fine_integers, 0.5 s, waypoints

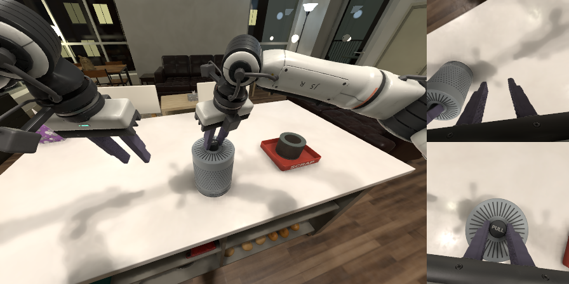R 507 -39 194, 34 15 -93, 41 -91 0, 35. L 434 167 220, 30 -6 -95, 9 100 -4, 44. Base. Head -5 38. Camera 156 -8 474, 78 -7 -62, -9 -100 0
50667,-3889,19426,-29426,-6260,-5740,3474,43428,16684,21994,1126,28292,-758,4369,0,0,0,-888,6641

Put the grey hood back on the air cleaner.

50602,-3840,19540,-29481,-6305,-5564,2469,43439,16678,22025,1128,28291,-761,4369,-2,-9,-2,-890,6636
